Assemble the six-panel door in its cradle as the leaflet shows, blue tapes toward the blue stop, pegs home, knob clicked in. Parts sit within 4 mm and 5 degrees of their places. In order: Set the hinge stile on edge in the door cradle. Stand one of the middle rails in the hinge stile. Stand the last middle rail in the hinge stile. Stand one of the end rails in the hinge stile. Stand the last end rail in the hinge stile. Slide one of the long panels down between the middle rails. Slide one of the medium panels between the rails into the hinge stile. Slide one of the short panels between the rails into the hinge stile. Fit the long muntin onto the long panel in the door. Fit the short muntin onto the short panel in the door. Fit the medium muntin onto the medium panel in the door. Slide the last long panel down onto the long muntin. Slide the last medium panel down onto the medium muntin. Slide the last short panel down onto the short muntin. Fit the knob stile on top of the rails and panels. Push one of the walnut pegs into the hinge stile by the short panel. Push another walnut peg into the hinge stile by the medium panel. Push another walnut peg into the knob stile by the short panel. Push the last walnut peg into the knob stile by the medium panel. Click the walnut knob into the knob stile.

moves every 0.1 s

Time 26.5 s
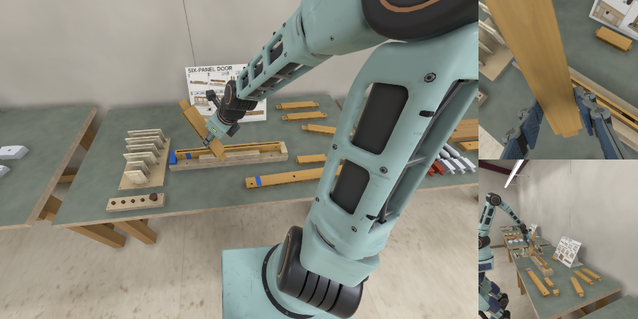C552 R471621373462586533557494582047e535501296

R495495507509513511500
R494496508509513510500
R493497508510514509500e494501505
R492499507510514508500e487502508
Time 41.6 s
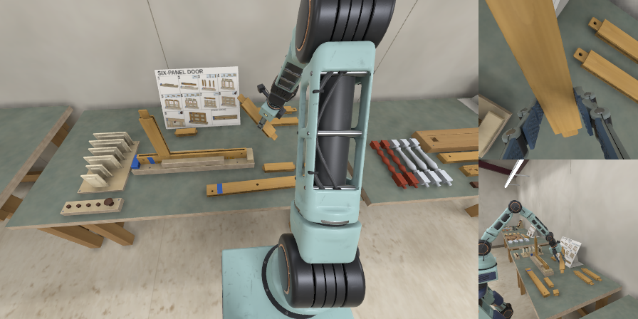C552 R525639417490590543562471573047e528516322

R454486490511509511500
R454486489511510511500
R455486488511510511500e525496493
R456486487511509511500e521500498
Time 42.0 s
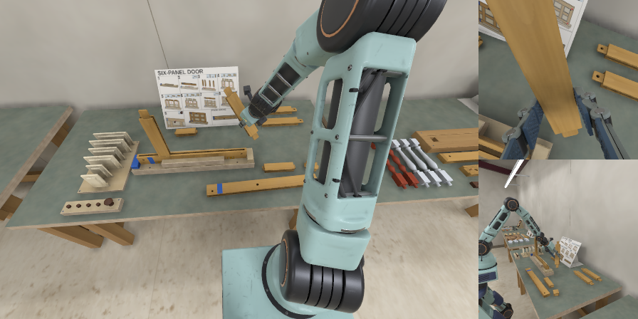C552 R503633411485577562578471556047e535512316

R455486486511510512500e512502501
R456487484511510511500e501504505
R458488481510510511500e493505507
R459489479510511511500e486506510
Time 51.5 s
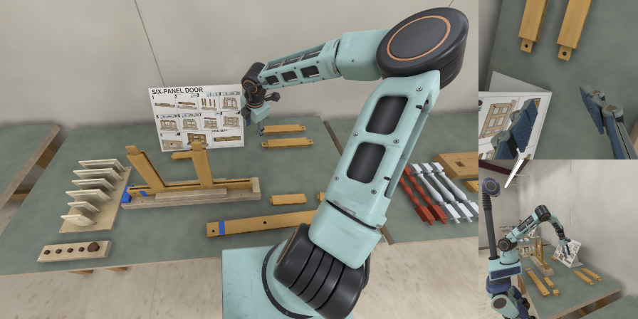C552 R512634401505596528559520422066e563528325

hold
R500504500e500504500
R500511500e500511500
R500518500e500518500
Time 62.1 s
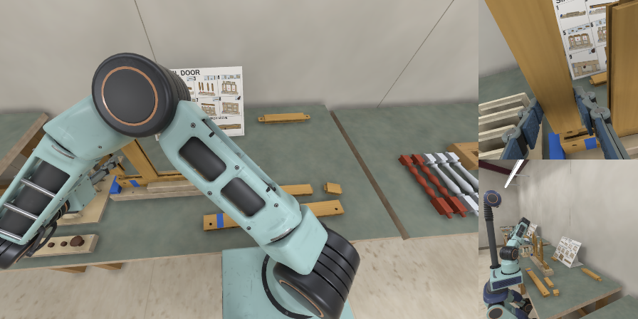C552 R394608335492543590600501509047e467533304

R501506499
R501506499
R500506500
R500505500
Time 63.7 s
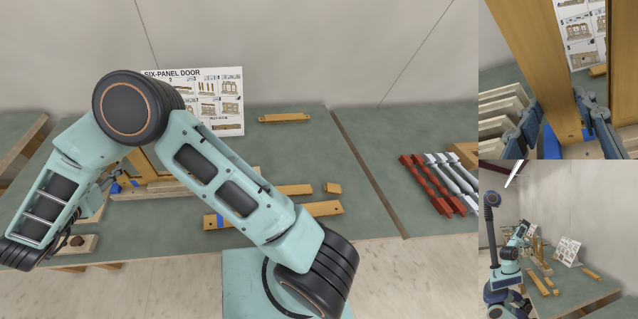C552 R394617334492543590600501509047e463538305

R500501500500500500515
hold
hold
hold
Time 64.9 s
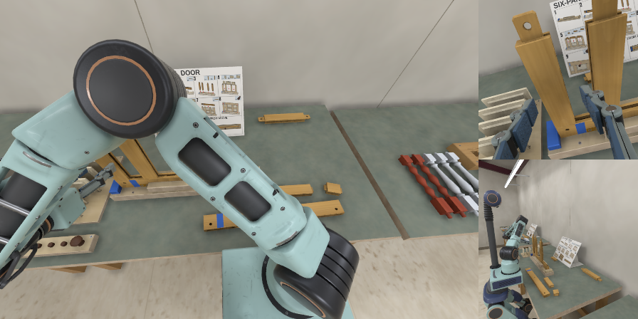C552 R398598322492544589600501509065e468527299

R518448498494501498500
R522450503492501497500
R524453506489501495500
R530457512487500494500
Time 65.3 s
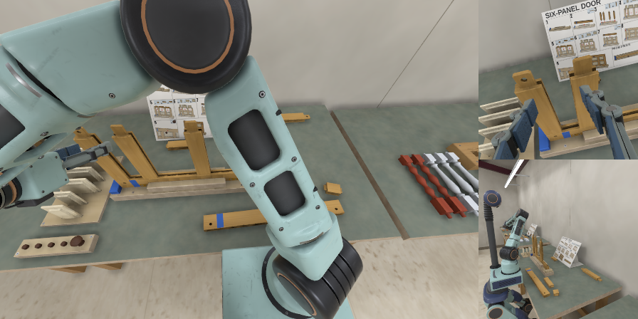C552 R408577324495557582600497509065e486513299

R534462518487500493500e550476500
R538469524487499491500e547482501
R539476528486498489500e543487501
R541483531486497489500e538492503
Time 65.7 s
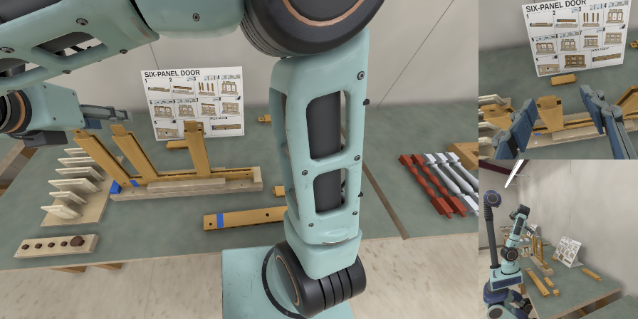C552 R422566333501571570598487513065e508504298

R542489533486496488500e533497508
R543495536487496487500e528501513
R543500537487495486500e524505517
R542505536488493487500e521509520
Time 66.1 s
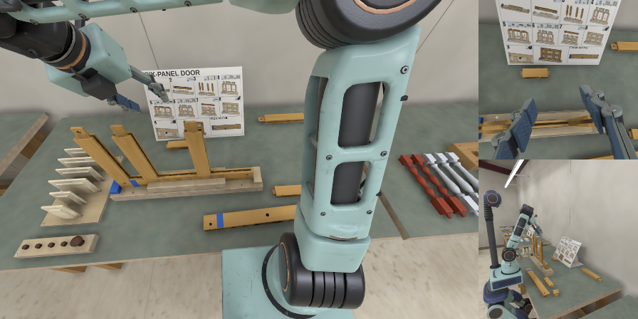C552 R443563350511584553592471526065e521504303

R541508536489492487500e520511521
R541510537489491487500e518512522
R539512536489491488500e516513522
R539514535490490488500e515514521
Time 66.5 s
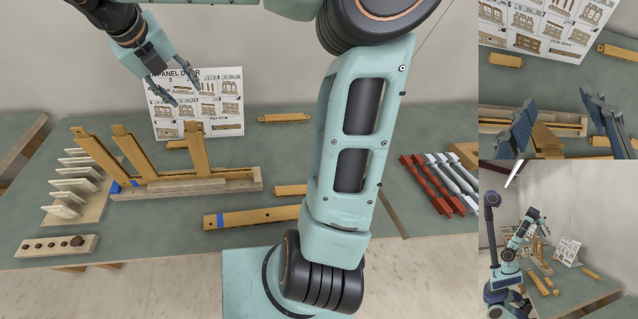C552 R461568365521589540581461544065e530509313

R540516535491489488500e515515520
R539518535491489489500
R538519534490489490500
R538521534490488490500
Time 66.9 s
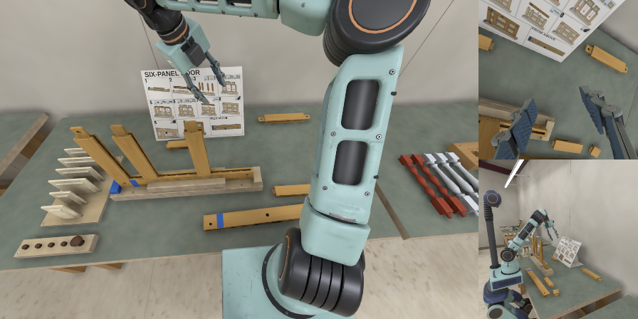C552 R477576381529591531565458563065e536516322

R538522533491487491500
R538523533491487492500
R537523532491487492500e513520517
R538525532491487492500e513522517
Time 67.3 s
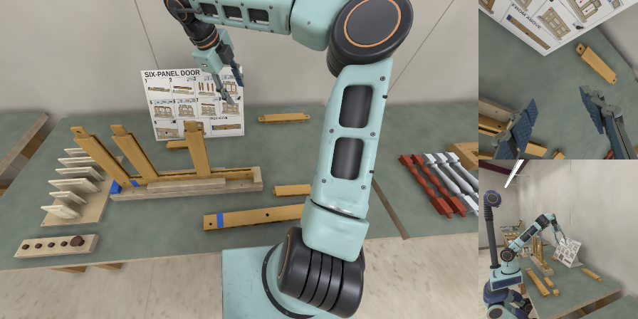C552 R494586395535591524545461580065e542524329

R537525532491487493500
R537526531491487494500
R537527530491487495500
R536527529491486495500
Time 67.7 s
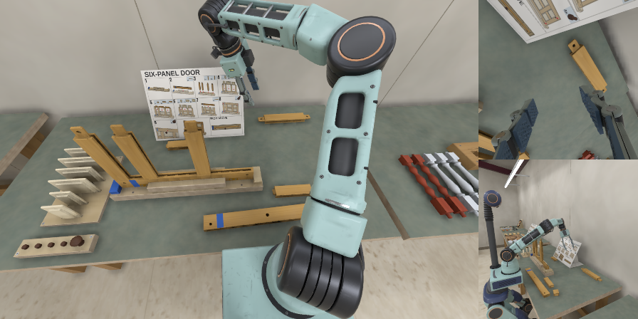C552 R511597409539590518525471592065e547534336

R537528530491486495500
R536529528492487496500
R537530527492487497500
R537530527493488497500
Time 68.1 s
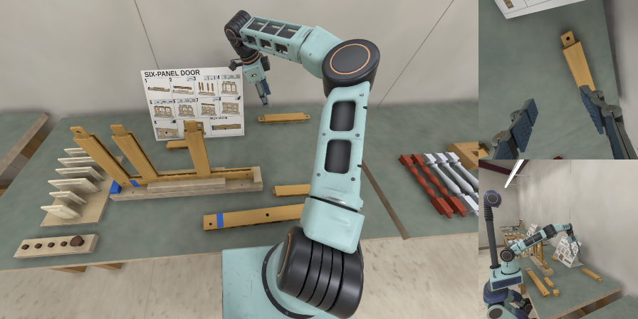C552 R527610421541590513505484599065e550543341

R537531527494490498500e507527511
R536531526495492498500e506527510
R537532525497494499500e506526509
R537532524498496499500
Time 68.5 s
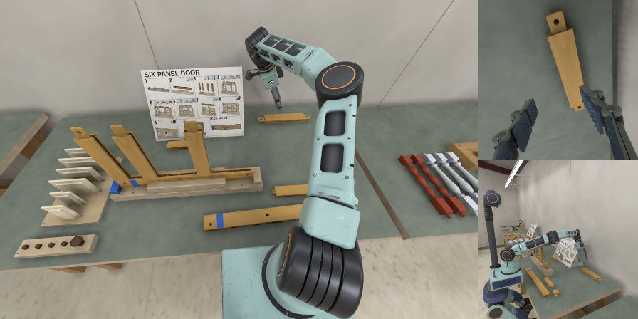C552 R543624432541590510494491599065e552555346

R538533523499497499500
R535531522
R532529519
R524522514
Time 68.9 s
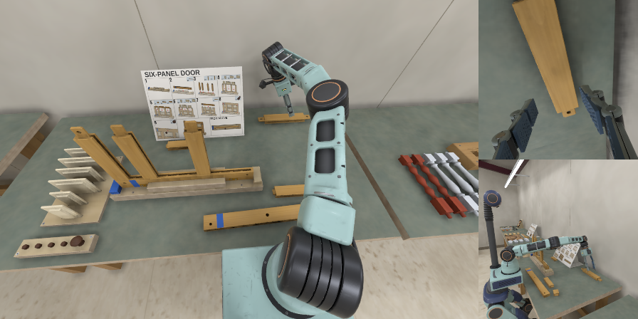C552 R558637441542590510492493599065e551567349

R514513509
R506505505
hold
hold
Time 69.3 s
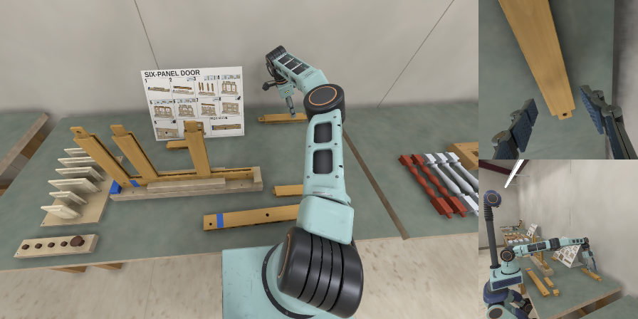C552 R561640443542590511492492599065e551570350

hold
hold
R500506501
R500514501
R500520500
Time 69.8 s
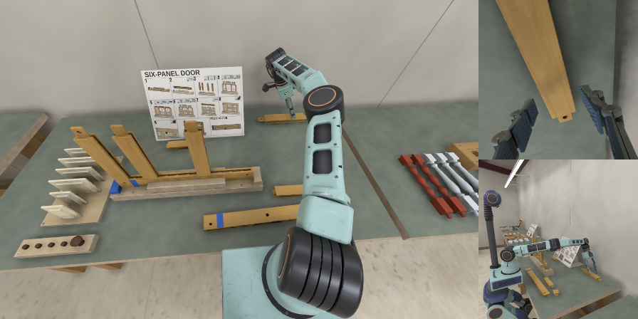C552 R561641443542590511492492599065e551572350

R500520500
R500515500
R499509500
R499504500
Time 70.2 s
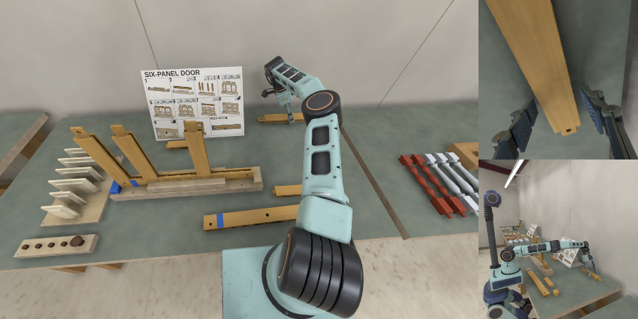C552 R561649443542590511492492599066e551575350

R500501500
hold
R500499500500500500470
R500500500
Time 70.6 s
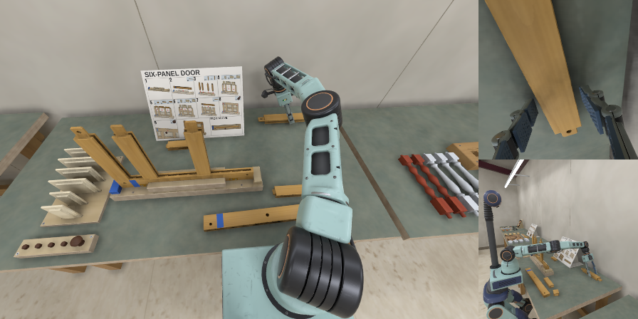C552 R561649443542590511492491599065e551575350

hold
hold
hold
hold
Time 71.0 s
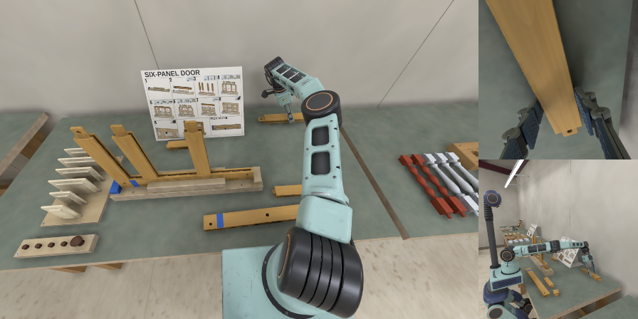C552 R561649443542590511492492599048e551575350

hold
hold
R500492500
R500483500
R501475499501501501500
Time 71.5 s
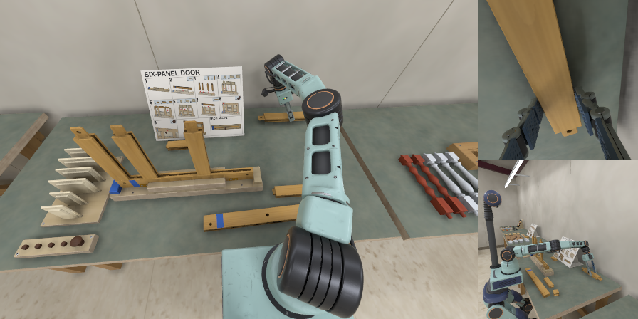C552 R561646443542590511492492599048e551573350

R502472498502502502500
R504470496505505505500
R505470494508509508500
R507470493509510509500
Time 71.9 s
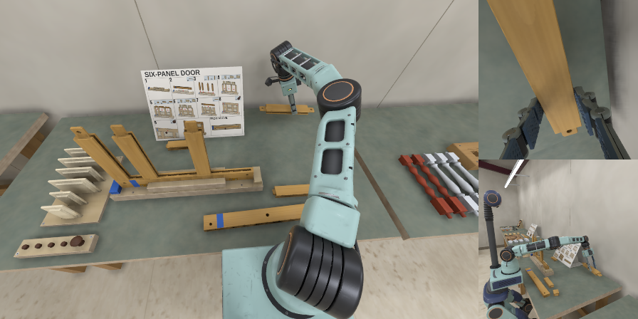C552 R562634441537592515500484599047e558564346

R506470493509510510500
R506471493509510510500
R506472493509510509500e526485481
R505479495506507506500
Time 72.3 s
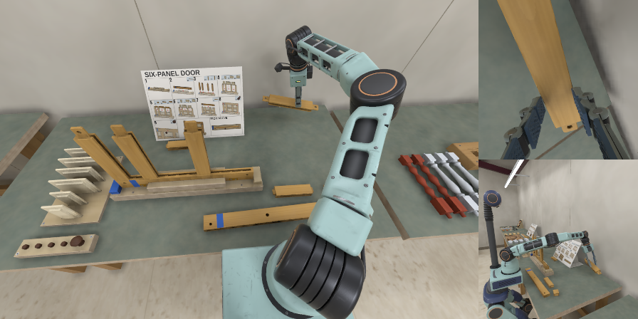C552 R565621438527593524518471594035e571555338

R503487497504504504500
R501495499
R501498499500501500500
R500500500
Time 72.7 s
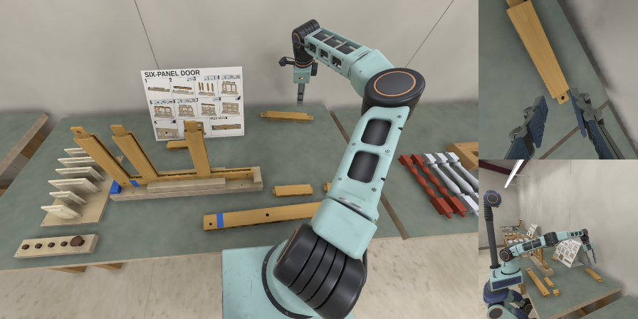C552 R566618437525593526522469592035e573553335

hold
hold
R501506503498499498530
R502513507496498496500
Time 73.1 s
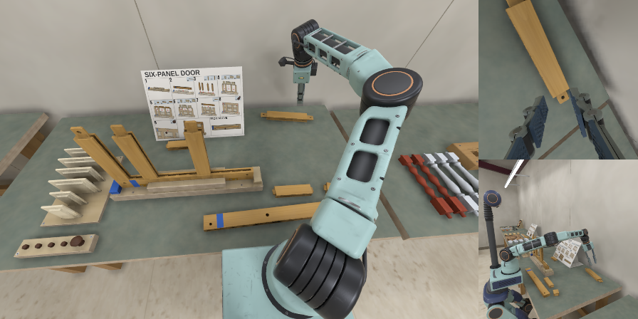C552 R566618438525593526522469592035e572554336

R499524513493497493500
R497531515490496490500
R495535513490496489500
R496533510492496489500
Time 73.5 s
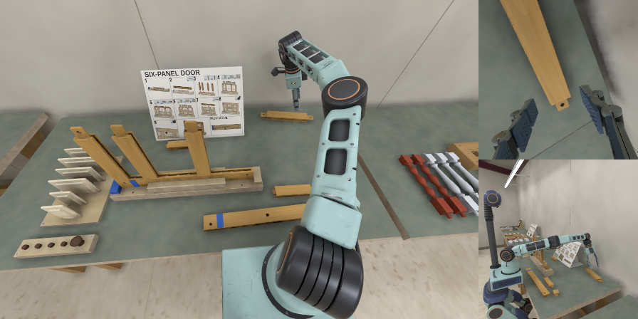C552 R565631443536592514514480597065e556565347

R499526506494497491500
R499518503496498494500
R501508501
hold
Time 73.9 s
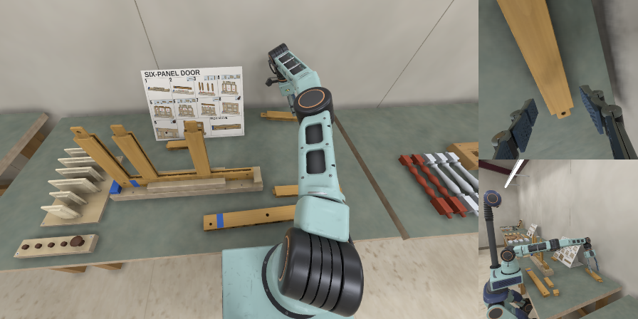C552 R565639445543590509509485598065e545573351

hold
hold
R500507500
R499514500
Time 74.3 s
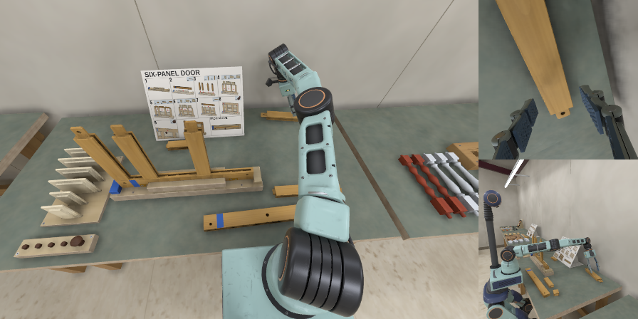C552 R565639445544589510509485598065e546574351

R499520500
R499520500
R500516500
R500510500
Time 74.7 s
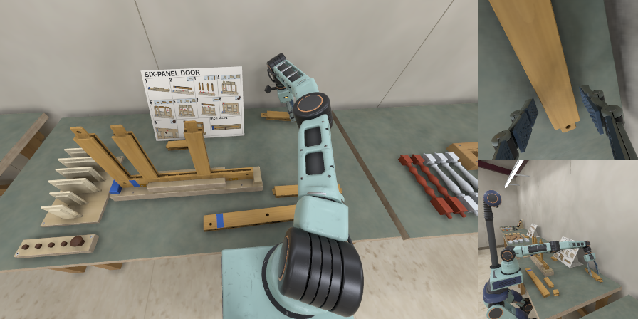C552 R565648445544589510509485598065e546578352

hold
R500501500
R500500500500500500470
hold
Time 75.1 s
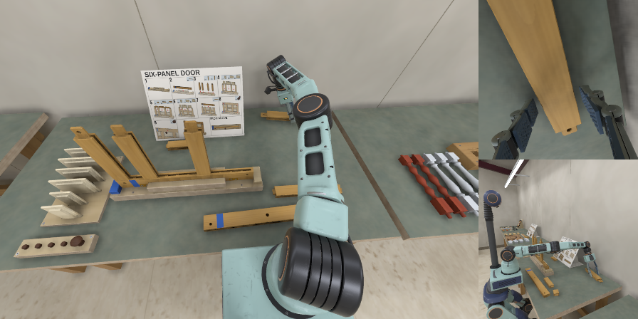C552 R565649445544589510509485598065e546578352

hold
hold
hold
hold
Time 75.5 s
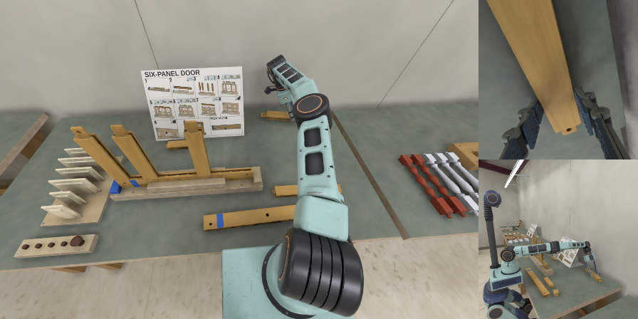C552 R565648445544589510509485598047e546578352

hold
hold
R501492500
R501482500
R502476500501501501500
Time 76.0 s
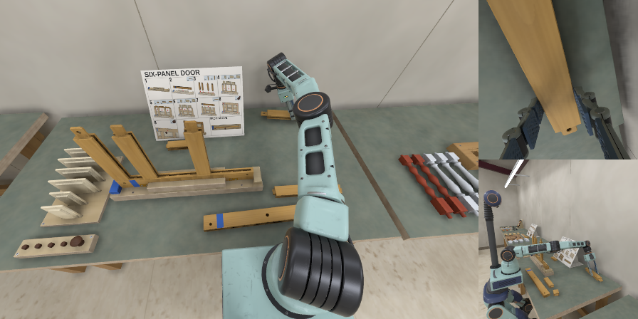C552 R565645445544589510509485598047e546576351

R503476498503503502500
R506479495506506505500
R508481492509509508500
R509482489510511510500
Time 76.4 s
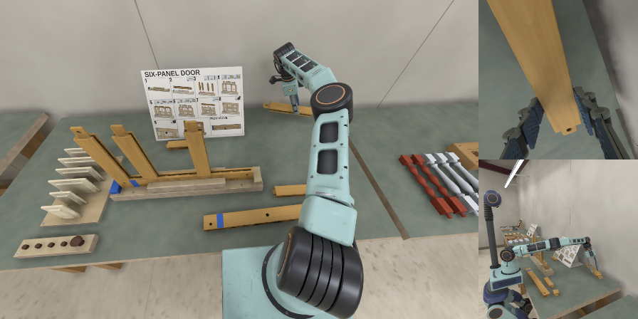C552 R567636443539591514519477596047e557567347

R507482488511511510500
R506482487511511510500
R506483486510511510500
R505483487511511510500e534486473
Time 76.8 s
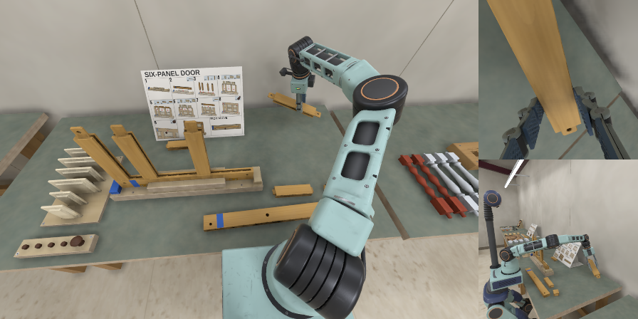C552 R570629438529593524538466586047e574557337

R505483487511511510500
R505483488511511510500
R505483489512511510500
R505483492511510510500
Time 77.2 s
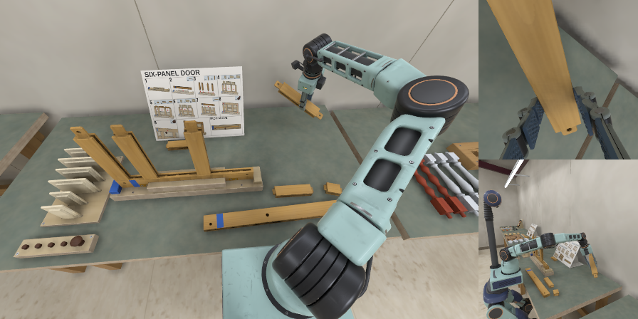C552 R572622432520591536557459571047e586551324

R504484494510509509500
R503488497508507506500
R502492498505504504500
R501496500
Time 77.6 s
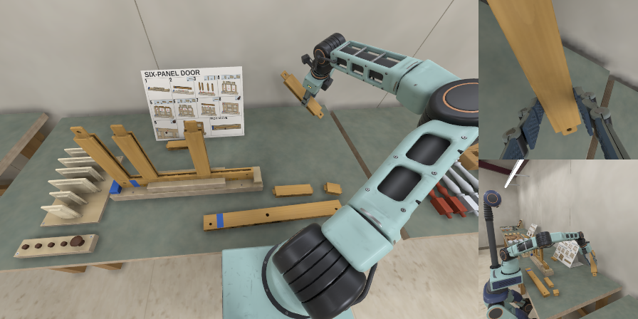C552 R574616430515588545568457560047e592549316

hold
hold
hold
hold
R500495499e501496499
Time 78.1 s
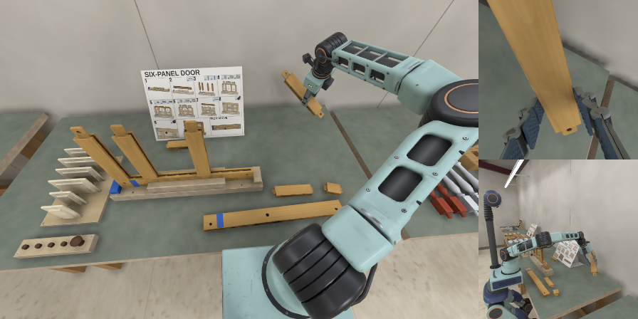C552 R574616431515588545568458560047e592549316

R500487499e501488499
R500479500e500481499
R500474500e499478499
R500476500e500479499
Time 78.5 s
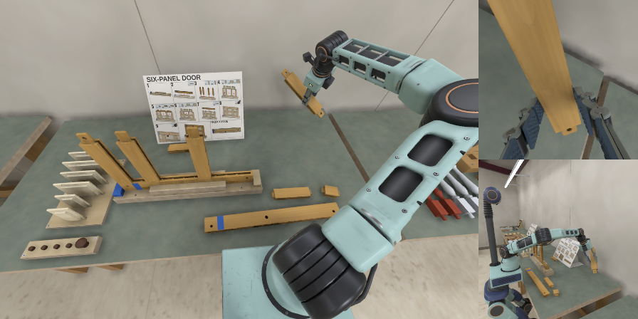C552 R574614430515588545568458560047e592548316

R500479500e500479499
R500481500e501480499
R500479500e501479499
R500481500e501480499
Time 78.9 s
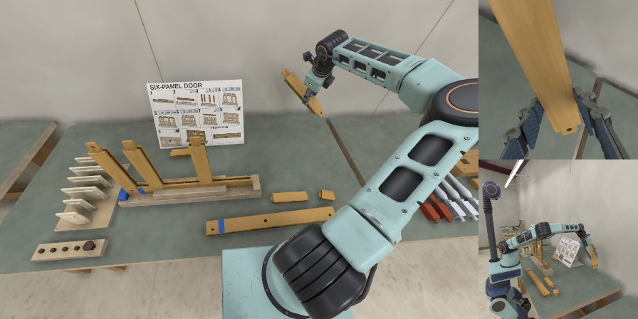C552 R574614430515588545568458560047e592548316

R500489500e501485500
R500496500
R500500500501500500500
hold
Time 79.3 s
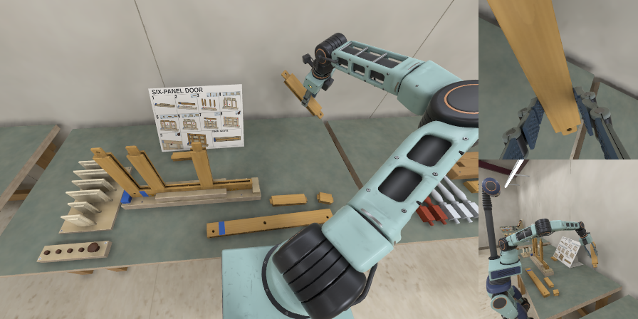C552 R574617430515588545568458560047e592549316

hold
hold
hold
B499503500
B497506500
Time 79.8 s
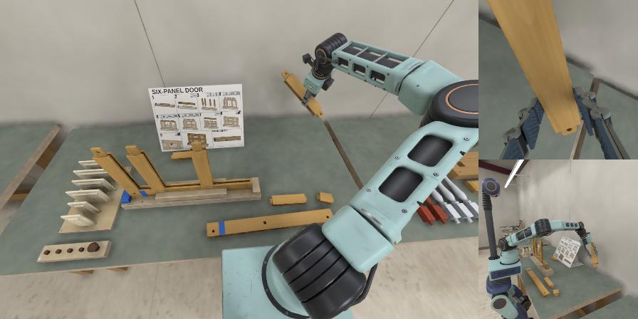C552 R574616430515588546568457559047e592549316

B496510500
B495513500
B494516500
B492518500
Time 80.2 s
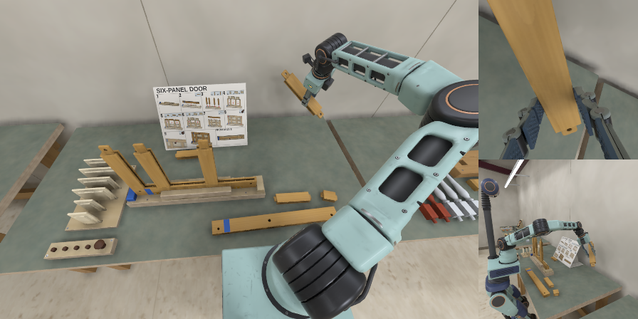C552 R574616430515588546568457559047e592549316

B491521500
B489525500
B489527500
B488529500
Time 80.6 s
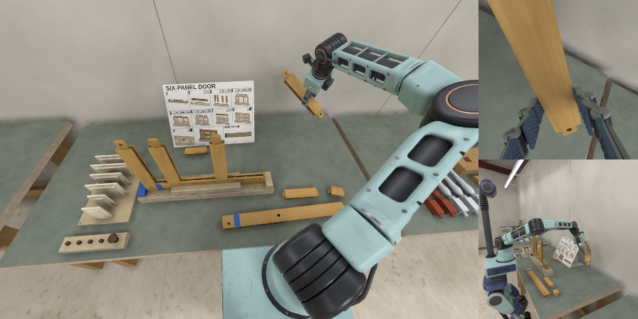C552 R574616431515588546568457559047e593549316

B487531500
R500499499 B486534500
B485535500
B485536501
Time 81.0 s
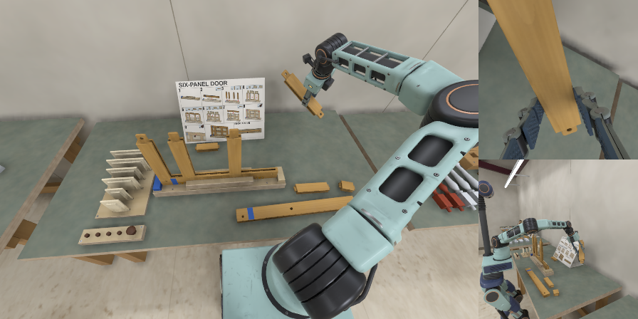C552 R574616430515588546568457559047e593549316

B485537501
B484539500
B483540500
B483539500
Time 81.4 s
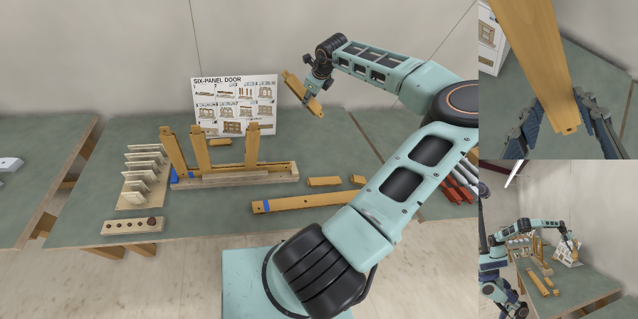C552 R574616430515588546568457559047e593549316

B484539500
B484538500
B484538500
B484538500
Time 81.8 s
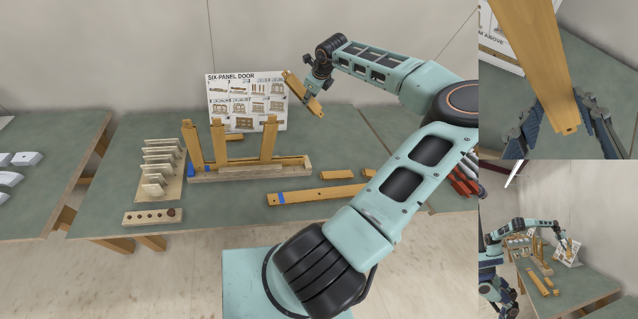C552 R574616430515588546568457559047e593549316

B485537500
B486535500
B486533500
B487531500
